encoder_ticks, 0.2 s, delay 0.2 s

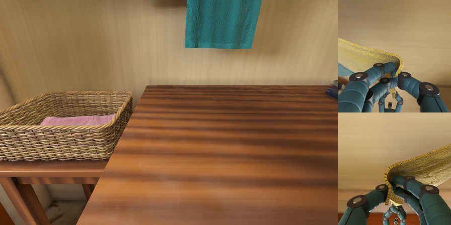R joints 119 33 -11 75 -131 66 10, 663 -2 1440, 77 64 2, 4 -1 -100, 0, tips 0 -6 146, 12 5 147, -12 6 147. L joints 120 70 -32 73 -85 52 -2, 657 195 1446, 77 -64 1, -1 0 100, 0, tips 0 2 145, 12 -7 147, -12 5 142. Torso joints 397. Base. Head 0 24. Camera 190 0 957, 91 0 -41, 0 -100 0
3405,2427,1921,2906,561,2795,2157,0,0,-6,146,12,5,147,-12,6,147,3411,2841,1680,2880,1085,2640,2021,0,0,2,145,12,-7,147,-12,5,142,397,0,0,2048,2049,2321

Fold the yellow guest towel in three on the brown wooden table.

3467,2422,1935,2845,566,2805,2120,0,0,20,129,12,-15,136,-12,-16,135,3476,2816,1675,2826,1073,2663,1999,0,0,-22,130,12,16,136,-12,13,137,397,0,0,2048,2049,2321
